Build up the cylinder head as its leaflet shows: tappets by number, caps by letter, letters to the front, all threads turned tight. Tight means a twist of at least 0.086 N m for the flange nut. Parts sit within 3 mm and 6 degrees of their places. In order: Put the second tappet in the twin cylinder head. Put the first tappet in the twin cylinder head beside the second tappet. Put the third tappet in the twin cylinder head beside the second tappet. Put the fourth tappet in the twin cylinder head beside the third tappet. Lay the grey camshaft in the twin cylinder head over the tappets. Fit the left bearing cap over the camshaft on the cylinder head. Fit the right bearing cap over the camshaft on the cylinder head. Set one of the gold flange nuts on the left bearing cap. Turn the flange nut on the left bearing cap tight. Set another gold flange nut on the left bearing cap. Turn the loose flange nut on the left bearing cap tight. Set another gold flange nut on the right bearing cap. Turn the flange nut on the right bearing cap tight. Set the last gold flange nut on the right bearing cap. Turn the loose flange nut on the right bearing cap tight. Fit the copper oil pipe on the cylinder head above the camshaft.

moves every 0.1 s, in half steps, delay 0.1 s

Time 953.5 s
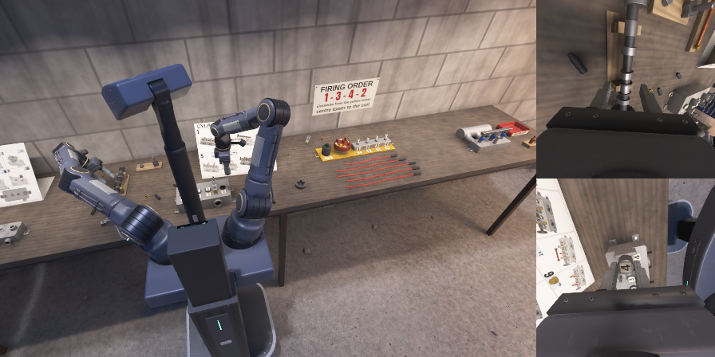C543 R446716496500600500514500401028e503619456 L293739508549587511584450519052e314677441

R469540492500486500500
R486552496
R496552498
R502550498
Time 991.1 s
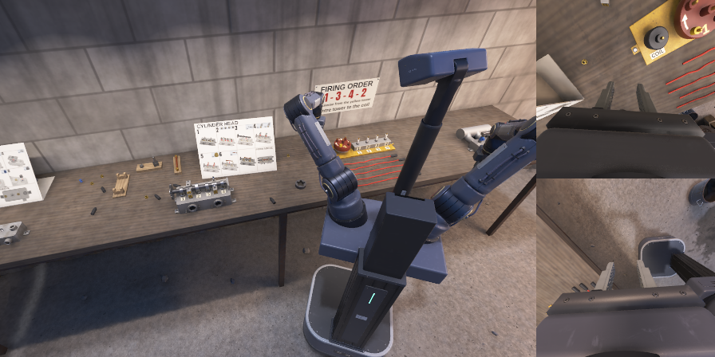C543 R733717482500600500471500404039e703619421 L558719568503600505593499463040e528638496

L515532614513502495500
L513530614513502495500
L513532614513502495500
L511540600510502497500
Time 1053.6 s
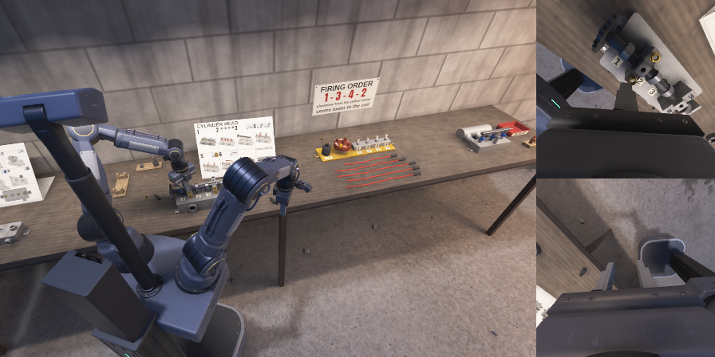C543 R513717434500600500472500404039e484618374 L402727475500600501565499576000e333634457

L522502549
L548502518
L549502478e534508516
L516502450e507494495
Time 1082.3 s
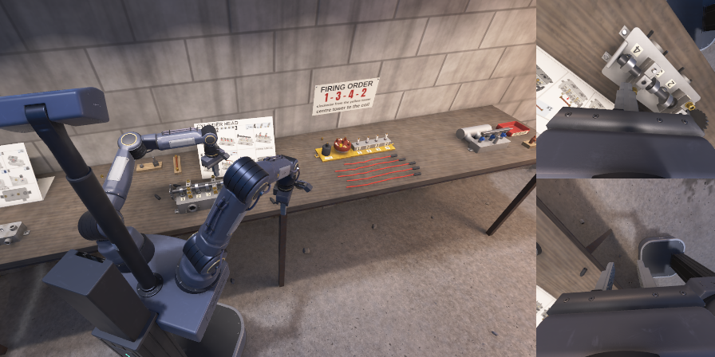C543 R513717435500600500472500404039e483618374 L433727499500600500435500424000e357666479

L447498522
L482498552
L524500549
L550504520
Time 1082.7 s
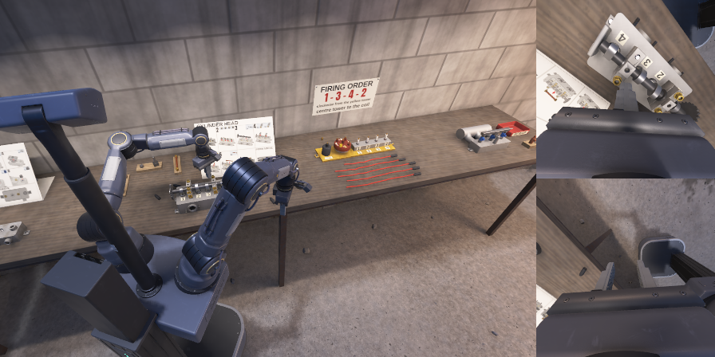C543 R513717434500600500472500404039e484618374 L425726499500600500435500424000e350665479

L547502475
L514502449e502496498
L476502447e464494500
L450502482e450496500
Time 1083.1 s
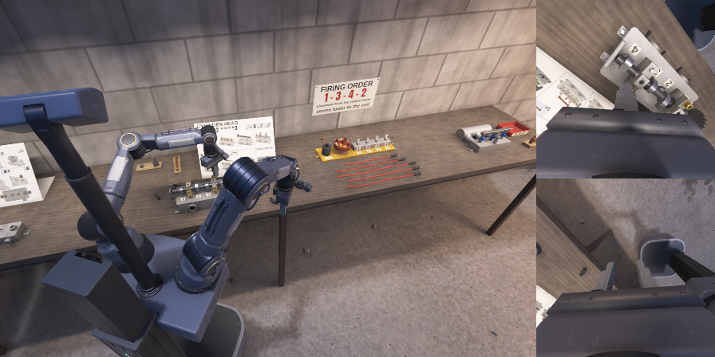C543 R513717435500600500472500404039e483618374 L433727498500600500435500424000e356666479

L449502522e460502501
L482502548e498512504
L520502551
L547502514
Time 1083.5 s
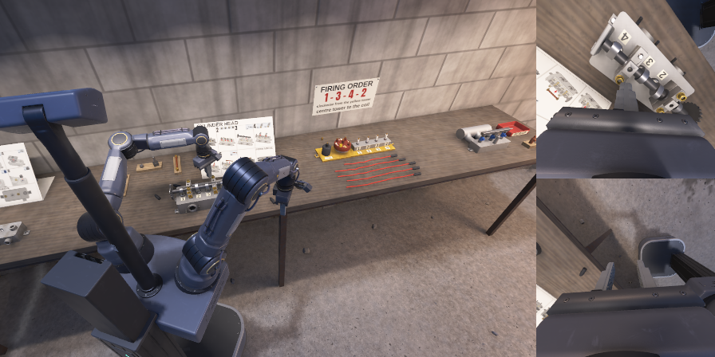C543 R513717434500600500472500404039e483618374 L425727500500600500435500424000e350666480

L549502476
L516502450
L476502447e464492500
L448502482
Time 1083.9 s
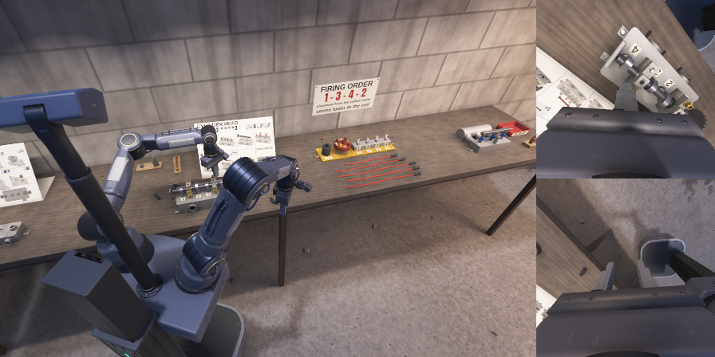C543 R513717435500600500472500404039e483618374 L433727498500600500435499424000e357666479

L447502522
L483502546
L522502549
L547502515
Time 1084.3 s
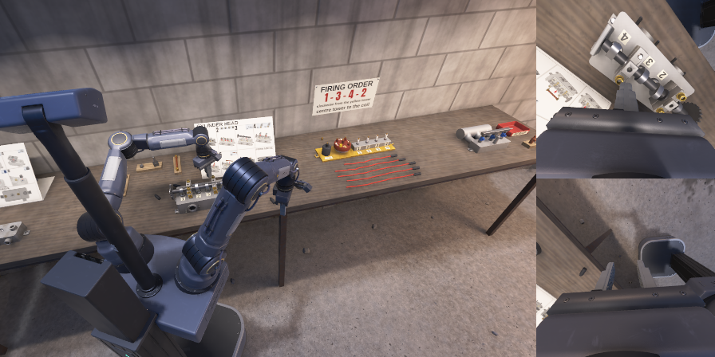C543 R513717434500600500472500404039e484618374 L425727500500600500435500424000e350666480

L549502478e542512501
L516502450e502500500
L476502447
L448502480
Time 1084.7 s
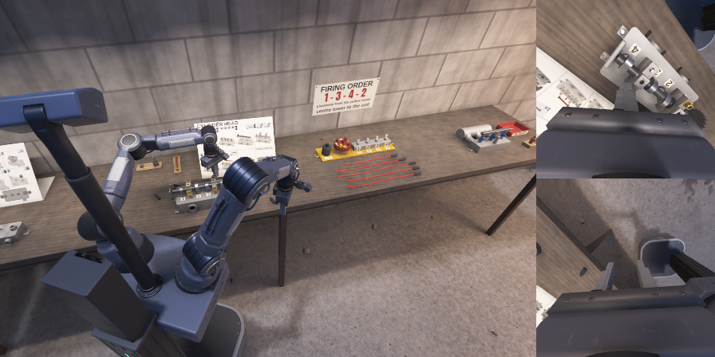C543 R513717435500600500472500404039e483618374 L433727498499600500435499424000e357667480

L447502520
L480504548
L522504551
L546504517e552518504
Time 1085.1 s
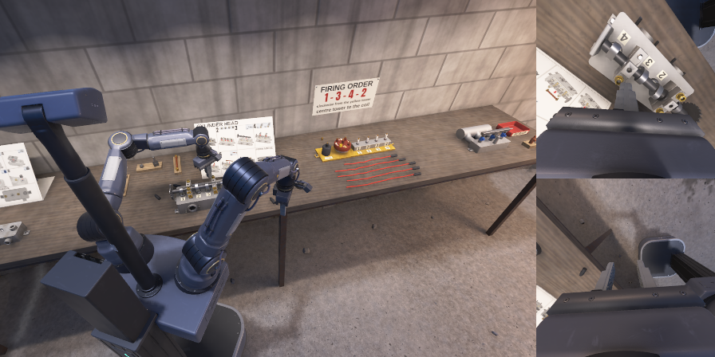C543 R513717434500600500472500404039e484618374 L425727500500600500435500424000e350666480

L549504480e542512501
L516502451
L478502445
L450502478
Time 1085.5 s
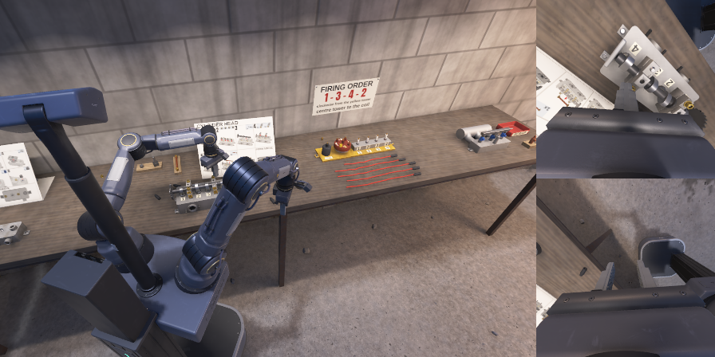C543 R513717435500600500472500404039e484618374 L432727499500600500435499424000e356667480

L447502520
L480502548
L522502551e538522506
L549502516
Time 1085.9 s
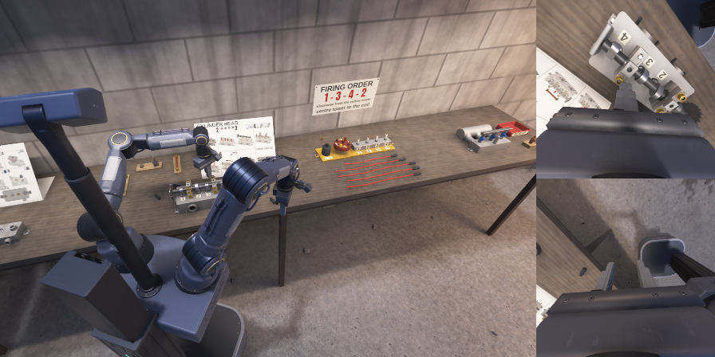C543 R513717434500600500472500404039e484618374 L425727500500600499435500424000e350666480

L549502476
L514502449
L474502447
L450502482e448496500
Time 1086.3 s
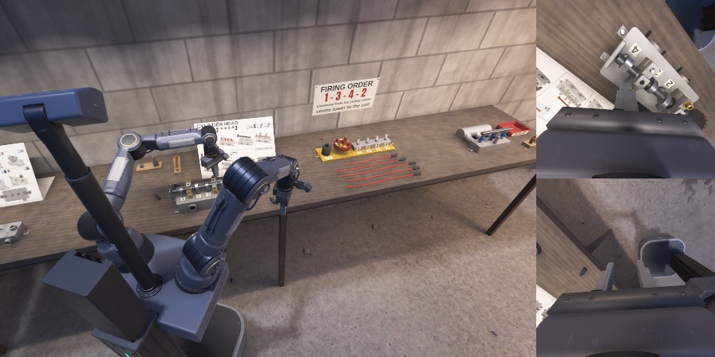C543 R513717435500600500472500404039e483618374 L433727498499600500435500424000e356666480

L447502520
L480502548
L518502552
L546502517
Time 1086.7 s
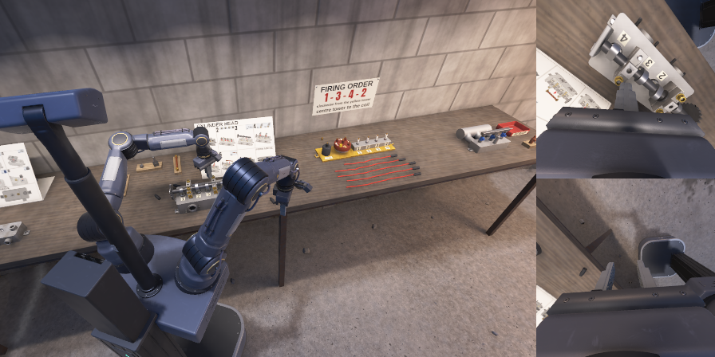C543 R513717434500600500472500404039e483618374 L425727500500600499435500424000e350666480

L549502478
L518502450e502500500
L483500440500500498519
L472496461
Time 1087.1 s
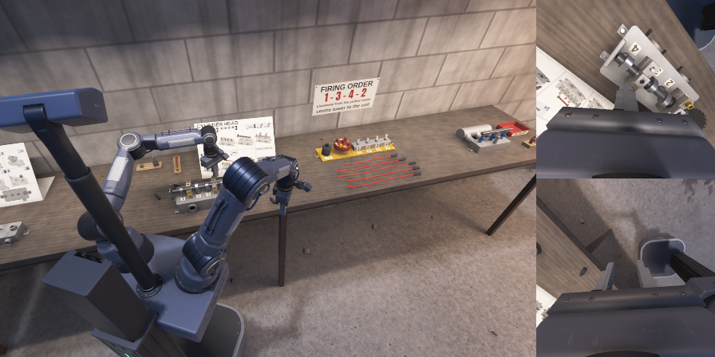C543 R513717435500600500472500404039e483618374 L432727499499600500435500424000e357667480

L484490484
L495490507
L493494523
L491498529
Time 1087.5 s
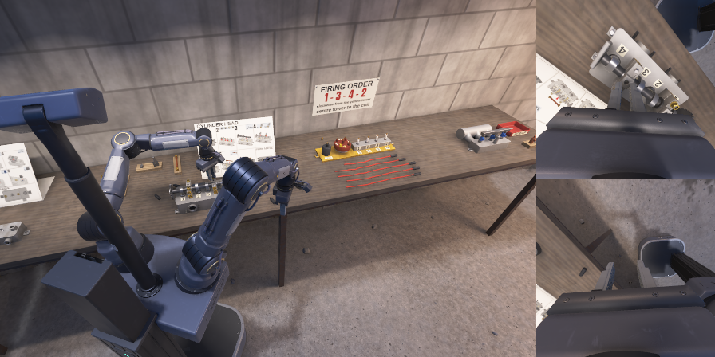C543 R513717434500600500472500404039e483618374 L429726495500600500435500424019e352665479

L491498527
L494498515
hold
hold
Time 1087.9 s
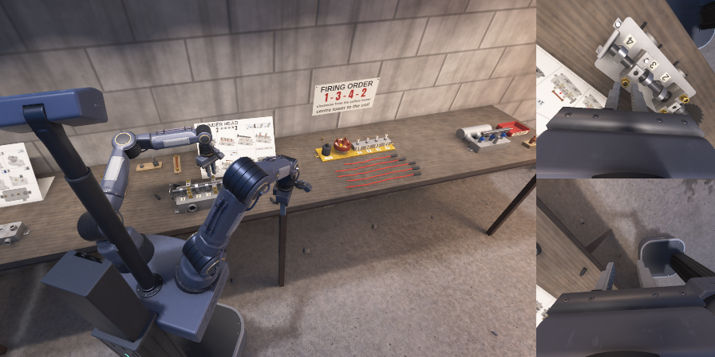C543 R513717435500600500472500404039e484618374 L428726500500600499435499424019e352666480

L498498500500516500500
L500498500500530500500
L500500500500536498500e500512504
L500500500500534498500
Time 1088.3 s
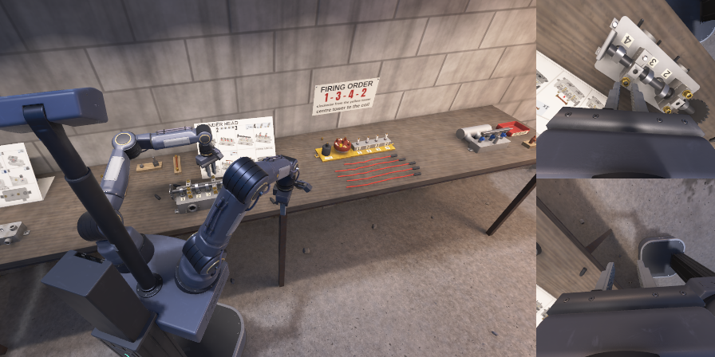C543 R513717435500600500472500404039e483618374 L428726500500600500425499434019e352666480

L498510500500522500500
L498516498502508500481
L498512498
hold
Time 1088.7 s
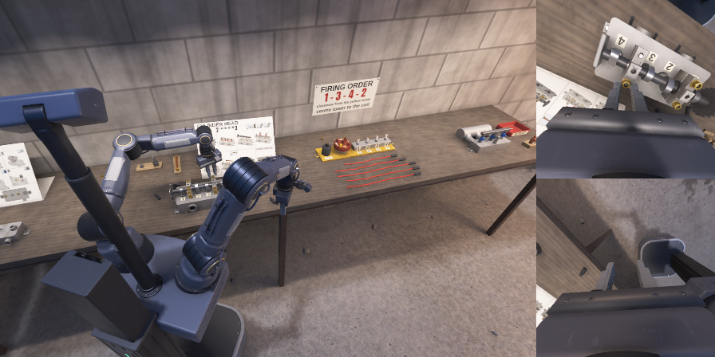C543 R513717435500600500472500404039e483618374 L428728500500600500417500445019e352668480

hold
hold
L498500498500502500500
L498500498500504500500
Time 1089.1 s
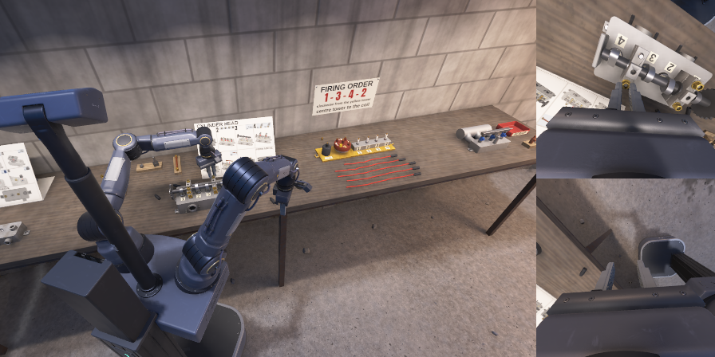C543 R513717435500600500472500404039e483618374 L428729500500600500417500444012e352668480

L498500498500506500500
L498498498500500500500
hold
hold
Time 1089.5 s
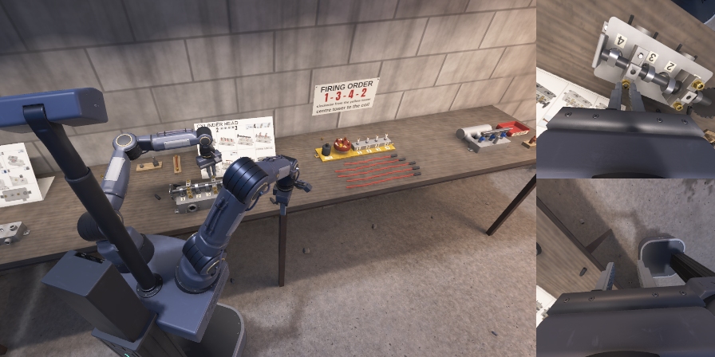C543 R513717435500600500472500404039e484618374 L428729500500600500416500445012e352668480

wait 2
L498498498500502500500
L498498498500508500500
L498498498500514500500
L498498498500512500500
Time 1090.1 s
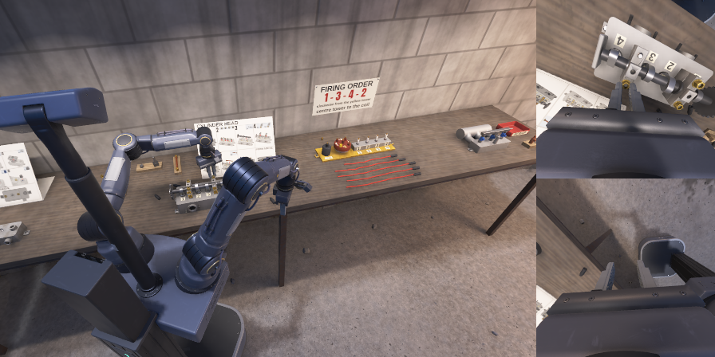C543 R513717435500600500472500404039e483618374 L428729500500600500415500448012e352668480

hold
hold
L498498498500502500510
L498498498500502500509
hold
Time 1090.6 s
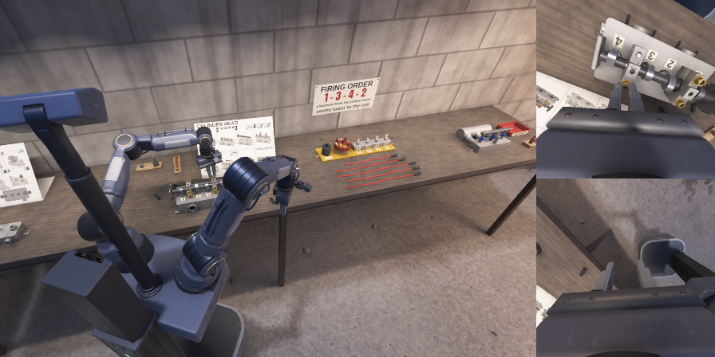C543 R513717435500600500472500404039e483618374 L428729500500600500413500451012e352668480

hold
L498496500
L498486500
L498470500
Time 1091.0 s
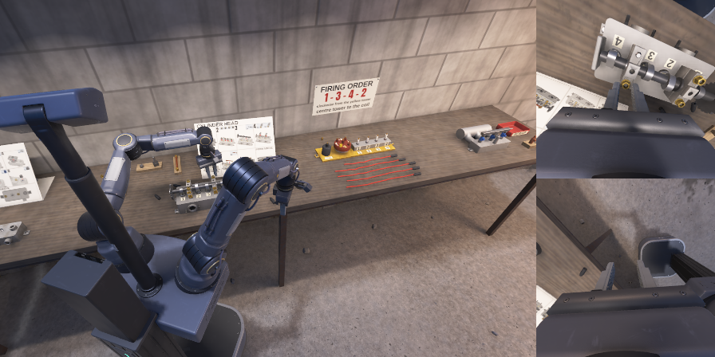C543 R513717435500600500472500404039e483618374 L428728500500600500413500451021e352668480

L496452500500498500500
L492446499500496500509
L478458501500488498500e484486496
L459478505500480498500
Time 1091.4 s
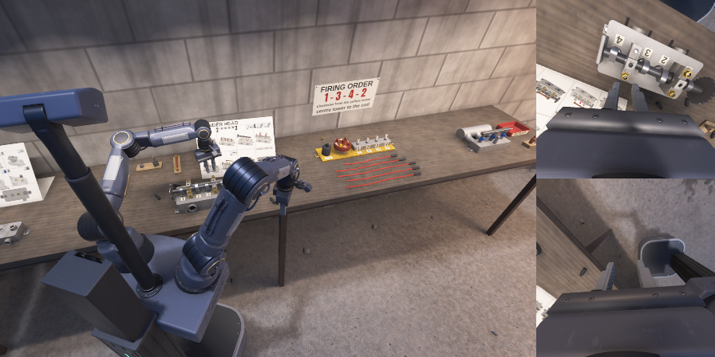C543 R513717435500600500472500404039e483618374 L427719501500600500414500449021e352663479

L434496512498468498500
L420504515496458498500
L403508517496450498500e417492486
L399508518498446498500e414494480
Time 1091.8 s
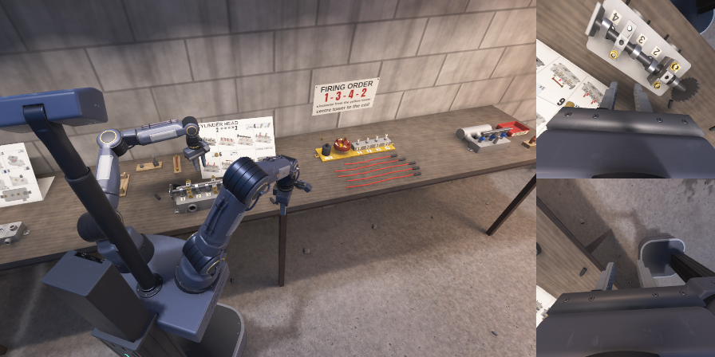C543 R513717435500600500472500404039e484618374 L413718504502600499430500428030e341661477

L397508518498444498500e416492474
L395508520498444498500e419490468
L393510520498444496500e422488465
L397510520498446496500e428490461
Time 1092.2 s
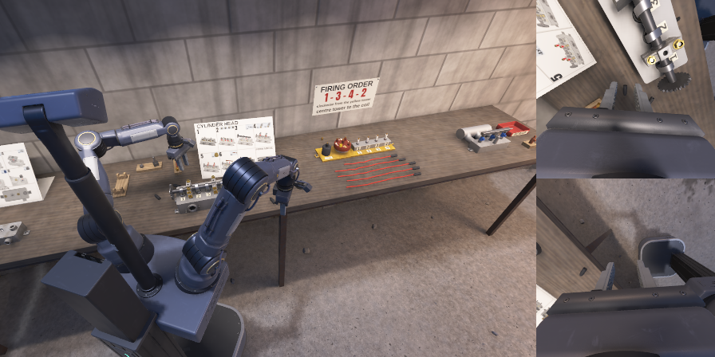C543 R513717435500600500472500404039e483618374 L391720509504600499465501406030e322659472

L395508520498444496500e434490460
L397508520498444498500e440490459
L397508520500446498500e447490458
L395510522500444496500e451492456
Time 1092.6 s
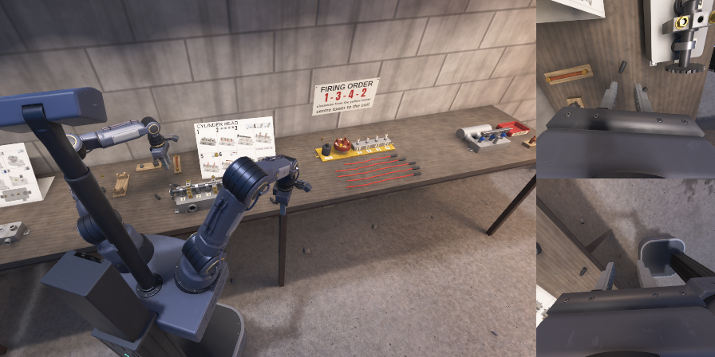C543 R513717435500600500472500404039e484618374 L369722514507600500505500400030e307657463

L393510522500444496500e455492456
L399508520502446498500e462494461
L395508522502444498500
L397508520502446496500
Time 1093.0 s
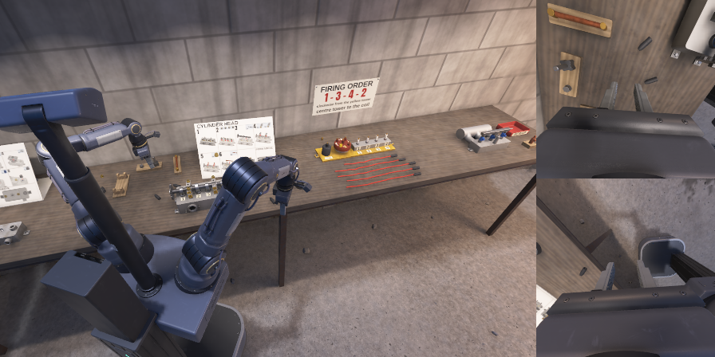C543 R513717435500600500472500404039e484618374 L347725519509599505545500411030e297655454

L395508522502444496500
L397508522504444498500e477504475
L395510522504446498500
L397510520504446498500
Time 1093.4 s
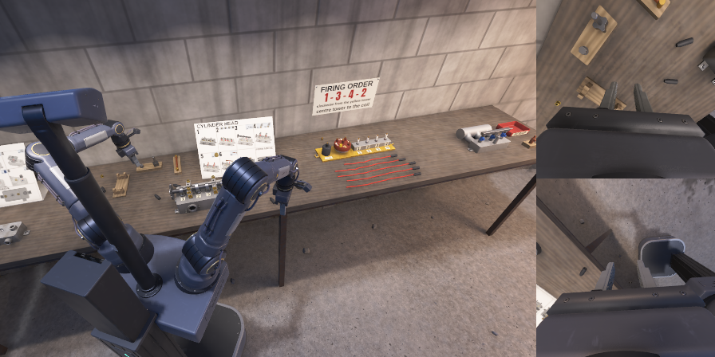C543 R513717435500600500472500404039e484618374 L324727524508599510577500437030e291654447

L395508520502444498500
L395508522504444500500e487512494
L393510522504444500500e486518498
L395510520504446500500e492518503
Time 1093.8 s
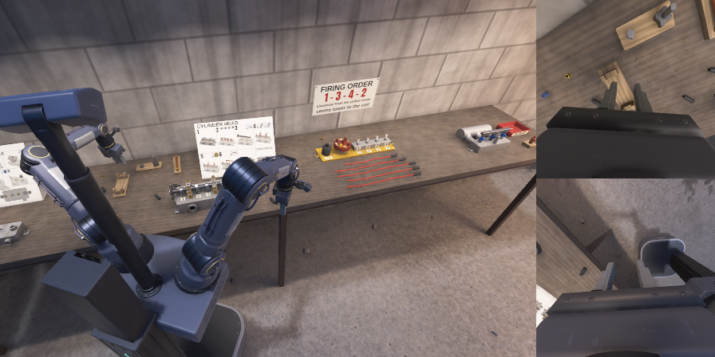C543 R513717435500600500472500404039e484618374 L302729529504599515596500473030e288656444

L395508520504446500500e495522507
L397508520504446500500
L397510520504446500500
L407514517504450502500
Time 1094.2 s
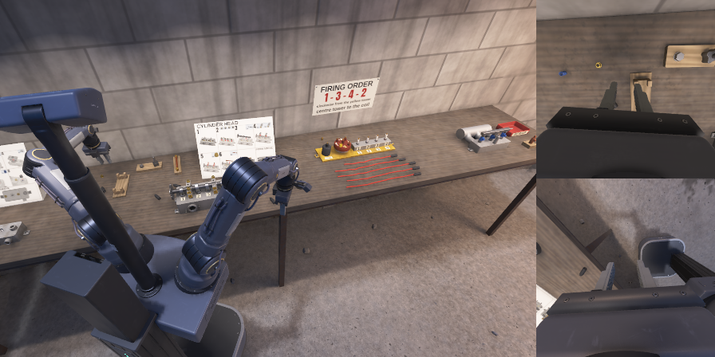C543 R513717435500600500472500404039e484618374 L279731534498598518599500514030e286661446

L420530515504458502500
L436548511504466502500
L461562508502478502500
L477566503502488502500e495544511
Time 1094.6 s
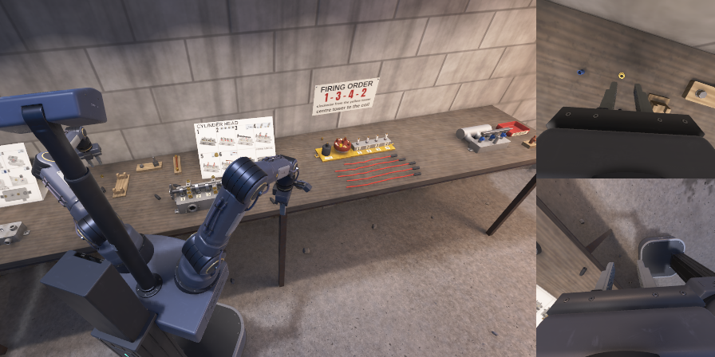C543 R513717435500600500472500404039e484618374 L263740538492598518591500542030e287668451

L492554501e491538505
L498536498e496522504
L502516498
hold
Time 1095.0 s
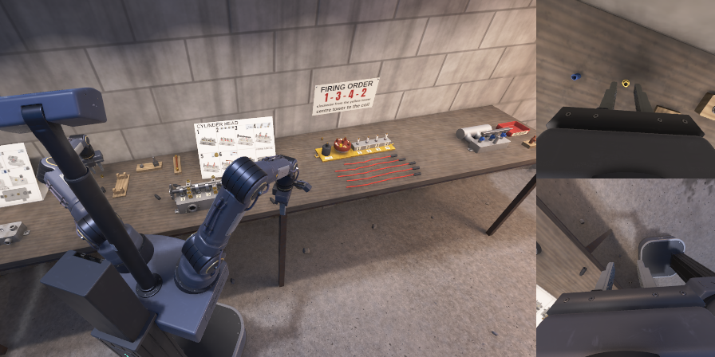C543 R513717435500600500472500404039e484618374 L261750538490598518589500545030e286676453

hold
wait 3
L504496496
hold
hold
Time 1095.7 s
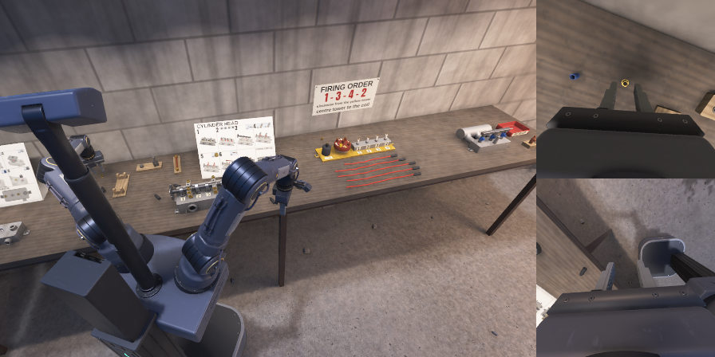C543 R513717435500600500472500404039e484618374 L261750538490598519590500545030e286676453

L500498498
hold
L502500498
L500506498500496500500
L500514498500494500500
L500524498500494500500
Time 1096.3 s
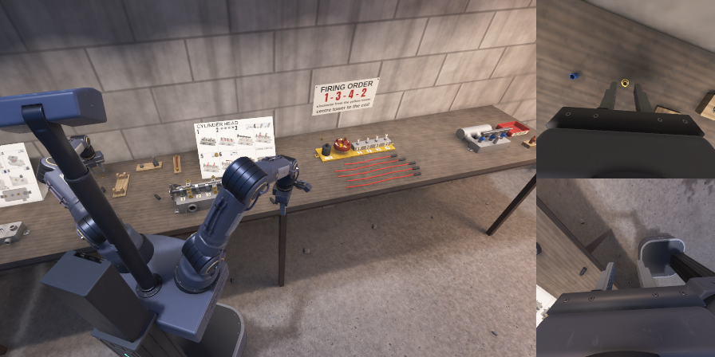C543 R513717435500600500472500404039e484618374 L261751538490598518589500546030e286676453

L500532498500494498500
L500528498
L500518498502498500500
L500510498
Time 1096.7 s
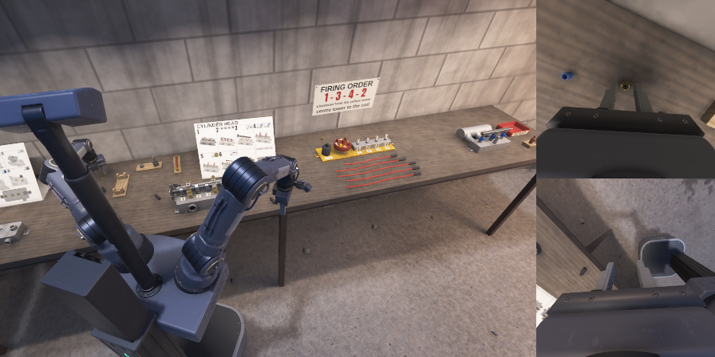C543 R513717435500600500472500404039e484618374 L261757538490598518587500549030e286679454

L500502496
hold
L500496498500500500470
hold
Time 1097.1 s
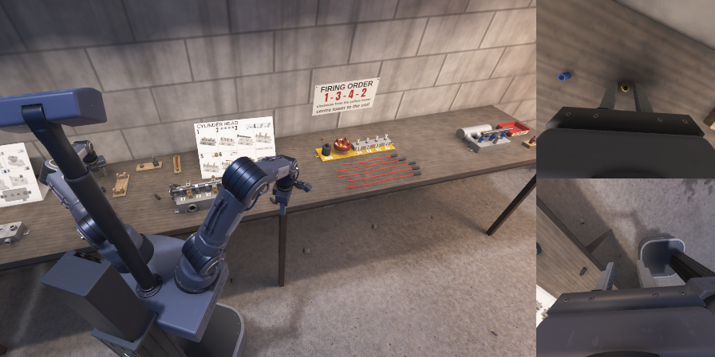C543 R513717435500600500472500404039e484618374 L261759538490598518587500549030e286680454

L502498498
hold
hold
hold
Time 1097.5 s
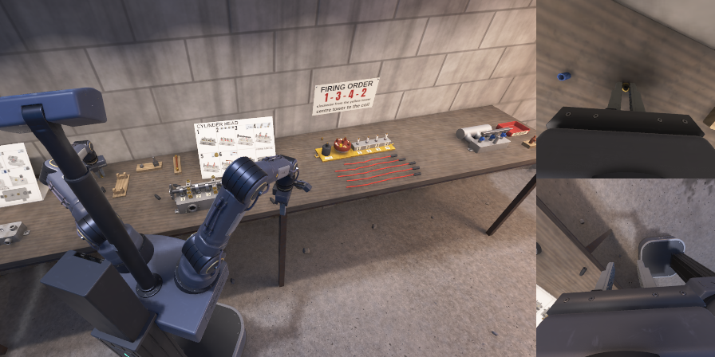C543 R513717435500600500472500404039e484618374 L261759538490598518587499549012e286680454

L500496498
L500482498
L500468498
L502462498
L502466498
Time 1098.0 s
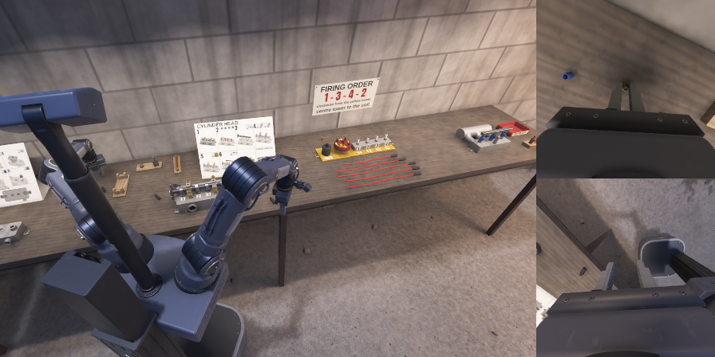C543 R513717435500600500472500404039e484618374 L261756538490598518587500549012e286678454

L502476498
hold
hold
hold
